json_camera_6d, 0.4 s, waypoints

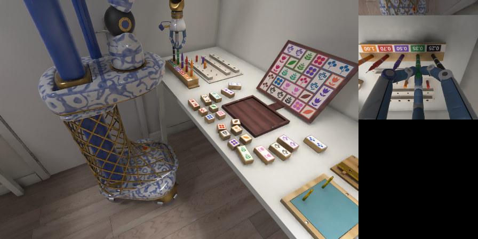R -7 -405 1032, 2 75 67, 8 -67 74, 6, tips 0 -10 143, 9 6 144, -9 6 144. Base. Camera 1312, -2 -76 -65
{"arm": {"position": [-0.007, -0.405, 1.032], "rotation": [-0.997, -0.034, 0.072, 0.077, -0.665, 0.743], "gripper": 0.006, "thumb": [0.000, -0.010, 0.143], "index": [0.009, 0.006, 0.144], "middle": [-0.009, 0.006, 0.144]}, "base": [0.000, 0.000, 0.000]}

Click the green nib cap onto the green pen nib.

{"arm": {"position": [-0.008, -0.413, 1.026], "rotation": [-0.997, -0.038, 0.069, 0.077, -0.661, 0.747], "gripper": 0.046, "thumb": [0.000, 0.023, 0.116], "index": [-0.030, -0.017, 0.098], "middle": [0.031, -0.018, 0.098]}, "base": [0.000, 0.000, 0.000]}
